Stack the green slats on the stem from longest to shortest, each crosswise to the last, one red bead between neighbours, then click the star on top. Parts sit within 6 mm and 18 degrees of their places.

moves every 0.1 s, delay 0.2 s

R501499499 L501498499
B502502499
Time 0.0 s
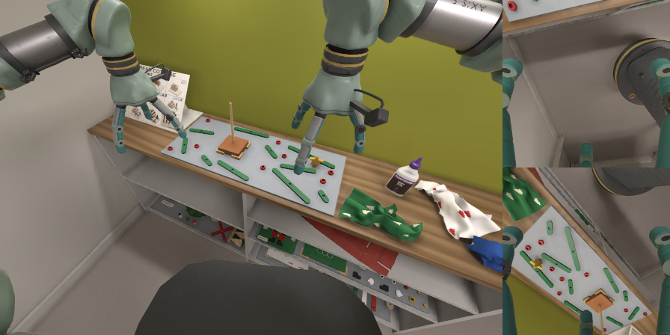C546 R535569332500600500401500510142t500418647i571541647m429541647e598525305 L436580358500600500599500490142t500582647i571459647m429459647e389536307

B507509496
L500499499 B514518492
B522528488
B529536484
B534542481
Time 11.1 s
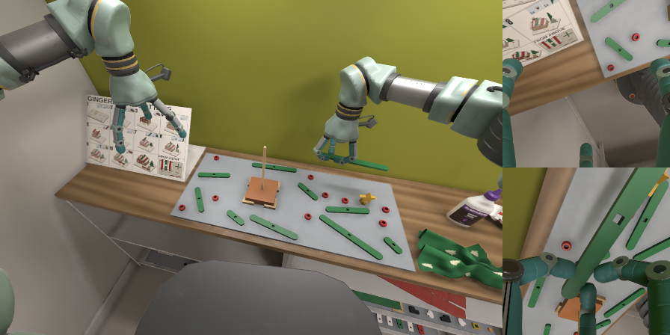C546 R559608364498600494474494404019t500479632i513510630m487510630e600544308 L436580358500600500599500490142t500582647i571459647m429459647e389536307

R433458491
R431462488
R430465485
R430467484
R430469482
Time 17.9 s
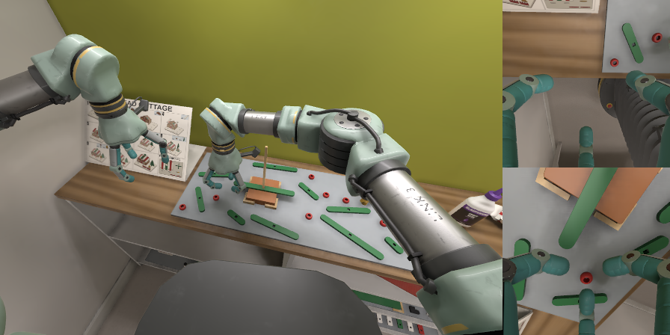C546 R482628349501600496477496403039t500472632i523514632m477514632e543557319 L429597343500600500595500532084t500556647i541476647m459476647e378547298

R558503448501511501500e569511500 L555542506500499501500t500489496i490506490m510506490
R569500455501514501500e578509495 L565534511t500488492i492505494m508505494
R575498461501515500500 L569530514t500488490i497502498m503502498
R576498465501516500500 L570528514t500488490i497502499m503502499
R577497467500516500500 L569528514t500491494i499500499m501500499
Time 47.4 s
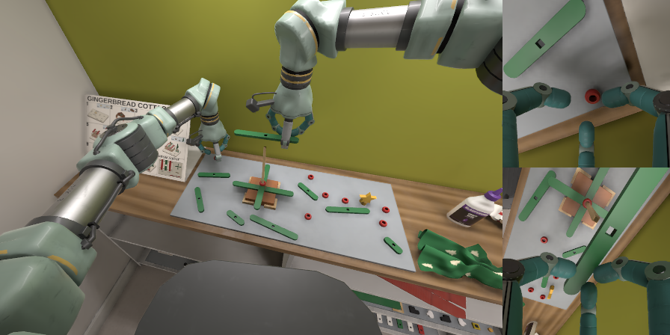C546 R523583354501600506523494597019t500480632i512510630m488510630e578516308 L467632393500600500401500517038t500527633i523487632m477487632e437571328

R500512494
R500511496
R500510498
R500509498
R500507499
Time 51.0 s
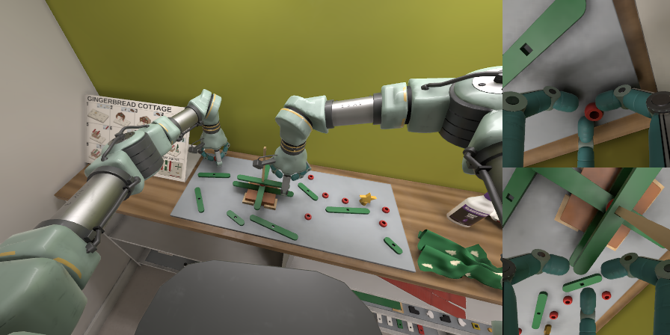C546 R528620349503600507524492597037t500472632i521514631m479514631e584538314 L467640393500600500401500517021t500519633i515491632m484490632e439575328

R521473442495514502500 L500488498t500498499i498501499m503503498
R520477443495514502500m499500501 L500477498500503500500
R519482448496513502500 L501468497500507500500
R516488460497509501500 L507458495500514500500
R512493472 L516450492500520500500
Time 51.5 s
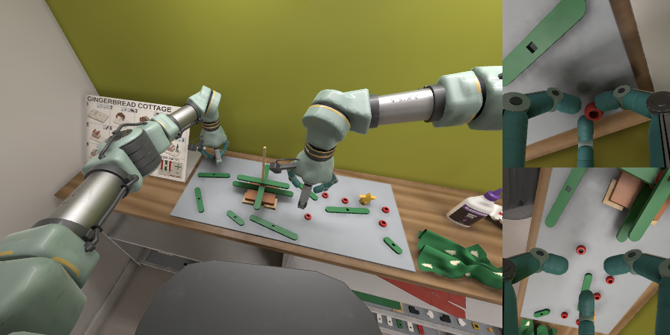C546 R537610330501600502539498592042t500471632i525514632m475515632e598531306 L467637393500600500402500518018t500519633i512493631m485490633e438574328

R507497484499503500500 L528445488500524500500
R504498492 L539444483500526500500
L546445478500527500500
L549446473500527500500
L548447467500527500500
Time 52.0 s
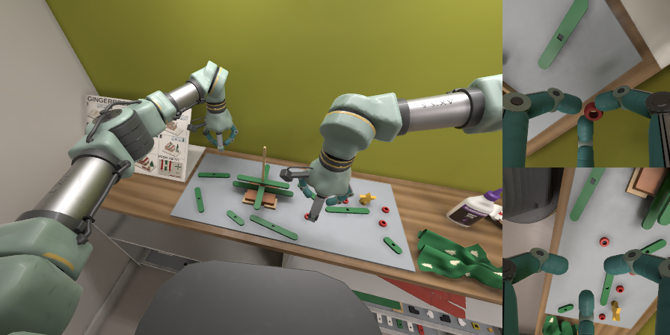C546 R541608321500600500545500589042t500471632i525514632m475515633e605530301 L476618389500600500410500544018t500519633i512493631m485490633e437563330

L546449460500527500500
L541451454500527500500
L538453449500527500500
L535455445499527500500
L533458443499527500500
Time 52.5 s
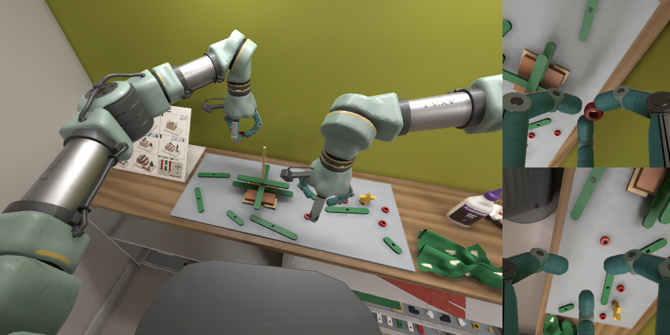C546 R541608321500600500545500589042t500471632i525514632m475515633e605530301 L494598376500600501432499573018t500519633i512493631m485490633e440551330

L530462445499526500500
L526468451499525500500
R499499499 L519480463500520500500
L512492476500515500500
L506499487500509499500
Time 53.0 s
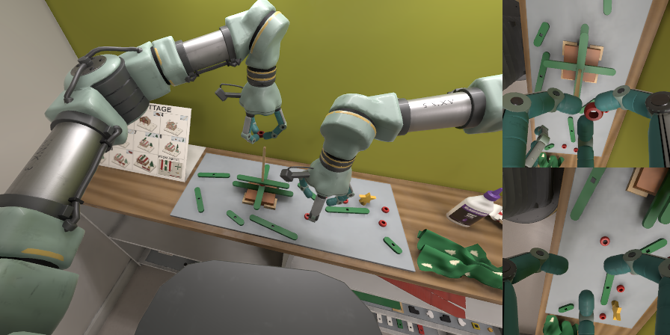C546 R541608321500600500545500589042t500471632i525514632m475515633e605530301 L506584356500600500461499592018t500519633i512493631m485490633e442540330

hold
hold
hold
hold
hold
hold
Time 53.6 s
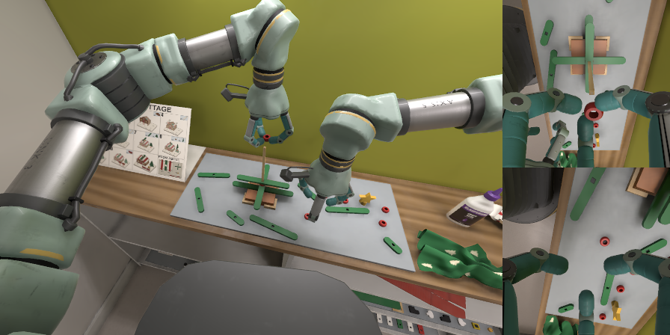C546 R541608321500600500545500589042t500471632i525514632m475515633e605530301 L509583352500600500471500596018t500519633i512493631m485490633e443539330

L498499500
hold
hold
Lm502504498
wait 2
L498504499
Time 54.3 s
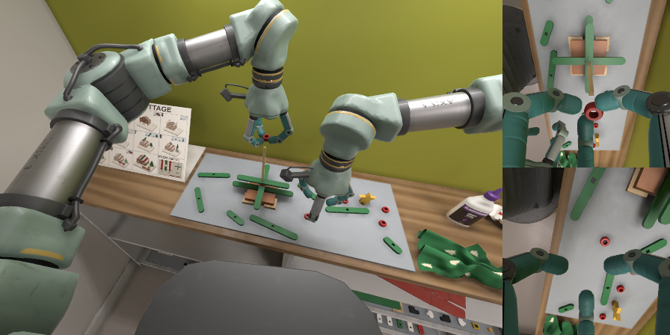C546 R541608321500600500545500589042t500471632i525514632m475515633e605530301 L508583352500600500471500596018t500519633i512493631m485490633e443539330

L497509498
L497513498
L497514498
L498513499
R499499499 L499511499
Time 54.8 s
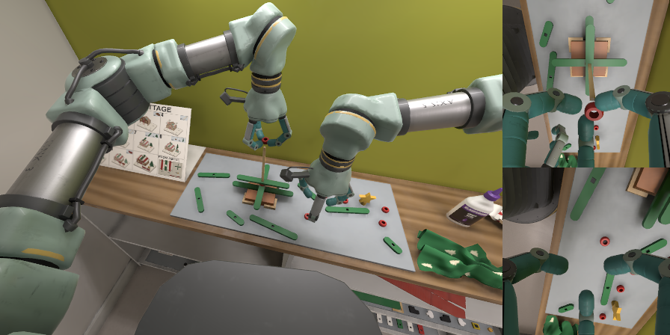C546 R541608321500600500545500589042t500471632i525514632m475515633e605530301 L508586352500600500471500596018t500519633i512493631m485491633e442540330

L499509499
L499507499
L499505499
hold
hold
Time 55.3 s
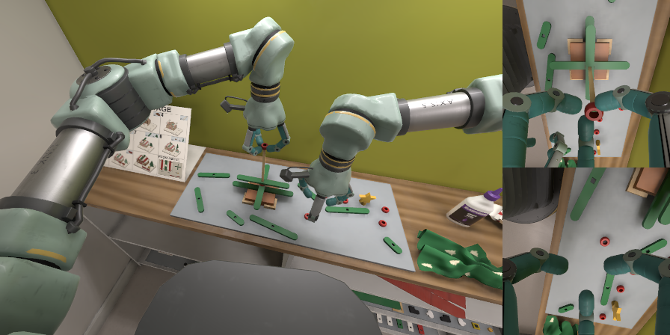C546 R541608321500600500545500589042t500471632i525514632m475515633e605530301 L508590352500600500471500596018t500519633i512493631m485491633e442544330

hold
hold
L499503499
L499508499501500499500
L499516498506500494500e488527501
Re499502501 L499523498513500488500e473541499
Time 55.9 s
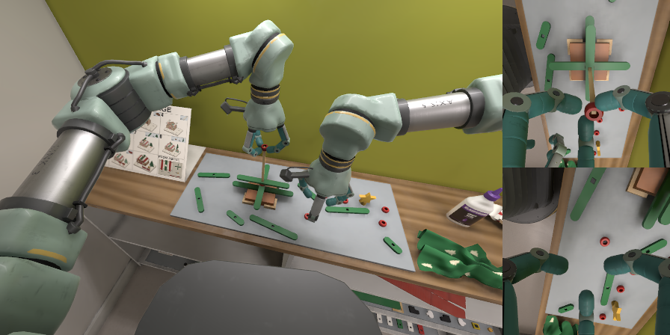C546 R541608321500600500545500589042t500471632i525514632m475515633e605530301 L508591352500600500471500596018t500519633i512493631m485491633e442545330

L498531498519500482500
L498536498522500479500
L498540498523500478500
L499542498522500479500
L499541497516500485500
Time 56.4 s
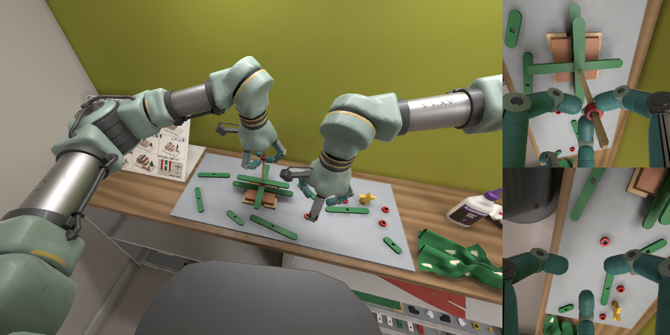C546 R541608321500600500545500589042t500471632i525514632m475515633e605530301 L508602352518596520470486594018t500519633i512493631m485491633e432559329

L499539498509500491500
L500536498
L500535498
L500529498
L499521499
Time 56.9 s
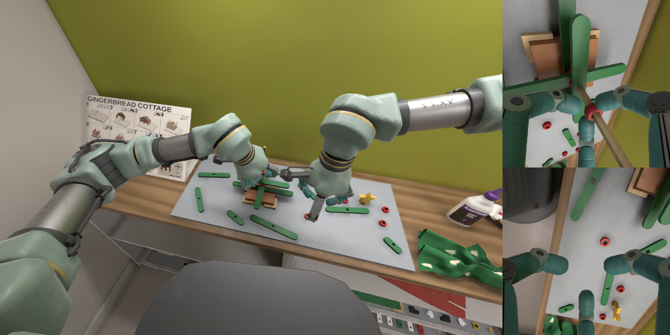C546 R541608321500600500545500589042t500471632i525514632m475515633e605530301 L508617353533588535467476591018t500519633i512493631m484491633e421579323

L499512499
hold
hold
hold
Lm504502497
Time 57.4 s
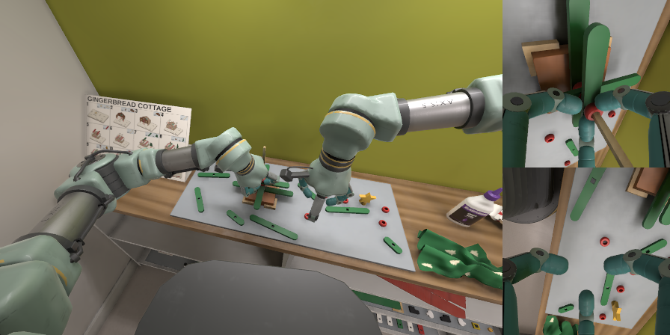C546 R541608321500600500545500589042t500471632i525514632m475515633e605530301 L508624353533587535467476591018t500519633i512493631m484491633e421585321

R497498499t500501500i499500500m501499499 Lt500499500m502501499
R494498498 L499501499t500500501m500500501
R488504496m501499500 Lt500502500i501499500m498500500
R483517495 Lt500503500i503498500m497499500
R477532494 L498499497t500505500i504498500m496498500
R473545493 L496493495t500509501i509495500m493495500
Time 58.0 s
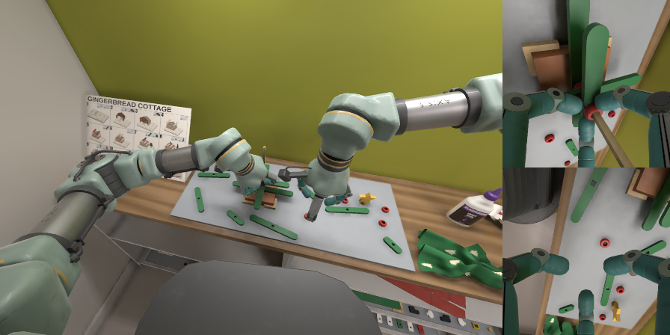C546 R539608321500600500545500589041t500472632i524515632m475514632e604530302 L508624353533587536467475591019t500519633i512493631m483491633e420585321

R475550493 L490485489t500511500i510494501m491494500
R479550494 L483474482500501500500t500506500m494496500
R486543495 L472469474497504503500t500501500i505497501m498499500
R492533496 L459469469494508507500
R497521498 L449473465490514512500
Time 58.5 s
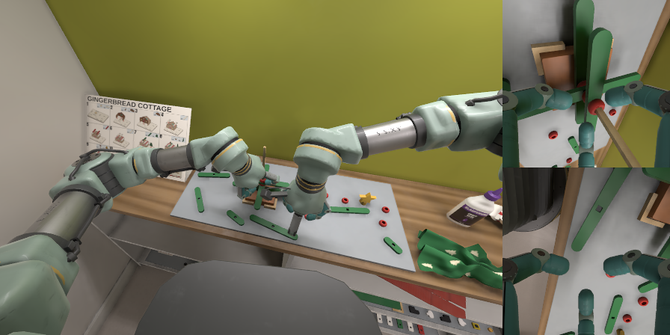C546 R531624319500600500545500589040t500472632i524514632m476514633e596541309 L506622350533588535467476591042t500531633i522487632m474485633e418583321

R499511499 L442478464487518516500i501500501
L440481464485522519500
L439482463485523522500
L442484464486523522500
R501499499 L446487466488521521500
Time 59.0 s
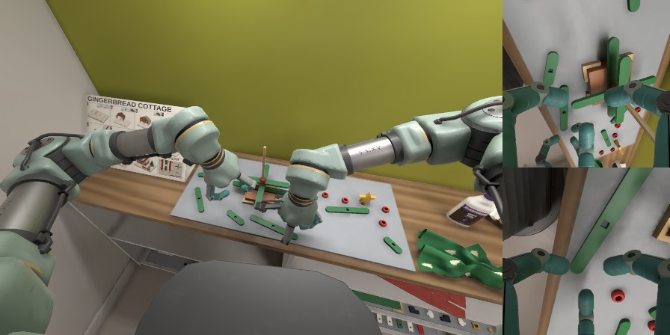C546 R529633318500600500545500589040t500472632i524514632m476514633e593547312 L487612337524595520486483598042t500530633i525486633m475486632e405570319

L455491471491516516500
L467495478494511511500
L479497485
L489498491
hold
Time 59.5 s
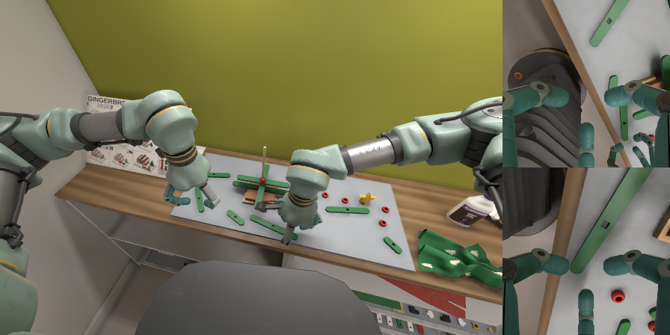C546 R529633319500600500545500589040t500472632i524514632m476514633e593547312 L467608325503600502514498599042t500529633i525486633m475486632e396557315

hold
L500499499
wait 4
L501499499
hold
hold
R500507499
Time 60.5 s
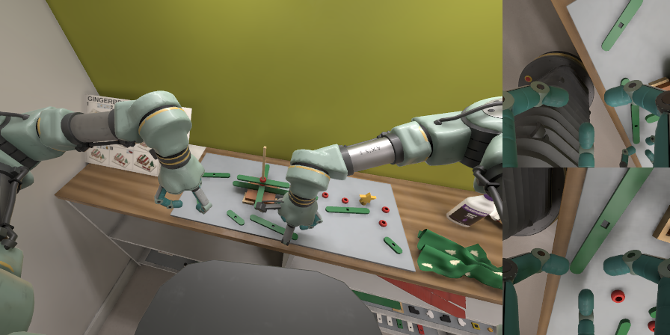C546 R529633319500600500545500589040t500472632i524514632m476514633e593547312 L464608323500600500516500599042t500529633i525486633m475486632e395556314

R501514499 L501499499
R501519499
R501519499
R501515499
R500511499
hold
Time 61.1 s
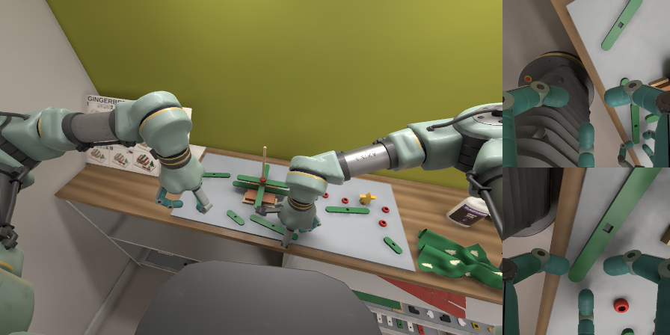C546 R529638319500600500545500589040t500472632i524514632m476514633e593551312 L464608323500600500516500599042t500529633i525486633m475486632e395557314

hold
hold
R500501499t500504500i497498500m503498500
R499501499t500512500i490494500m510494500
hold
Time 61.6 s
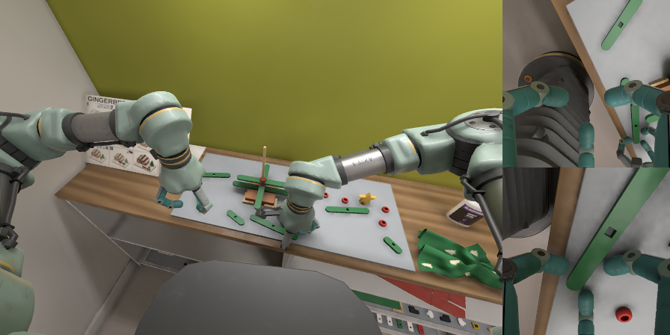C546 R529641319500600500545500589040t500472632i524514632m476514632e592553312 L464608323500600500516500599042t500529633i525486633m475486632e395557314

Rt500499500i499499500m502500500
Rt500500498i498498497m503498497
Rt500503497i495496495m506496495
hold
R500500500t500505499i495496498m506496498
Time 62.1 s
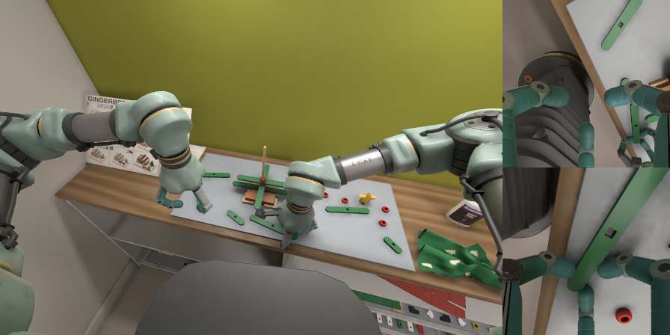C546 R529641319500600500545500589026t500478631i518511631m481511631e592553313 L464608323500600500516500599042t500529633i525486633m475486632e395557314

Rt500506498
R500499500
R500496498
R498490497m503495497
R494480493
R490469490500501500500
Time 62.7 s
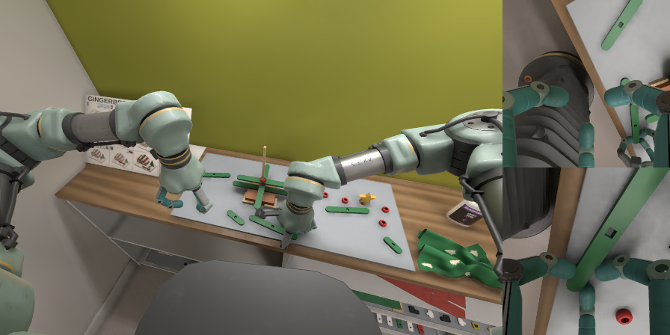C546 R529641319500600500545500589022t500479631i515510631m485510631e592553313 L464608323500600500516500599042t500529633i525486633m475486632e395557314

R487456488500506500500
R490445489500513500500
R505436497501525499500i497495498m503494497
R521432506501535499500
R529429518502542498500
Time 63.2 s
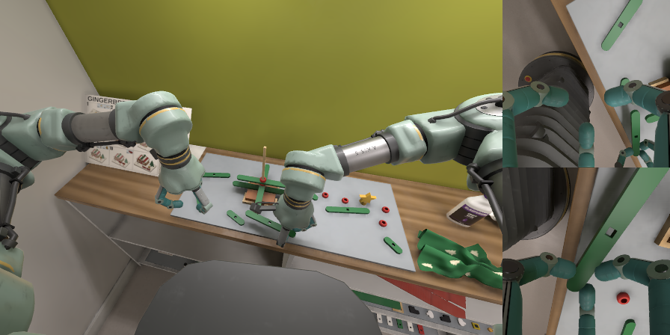C546 R525629316500600500550500587022t500479631i515510631m485510631e591546313 L464608323500600500516500599042t500529633i525486633m475486632e395557314

R526428525501546498500
R506430533501547498500
R485434537501548498500i498495497m502493497
R463440540501548498500
R451446539501548497500
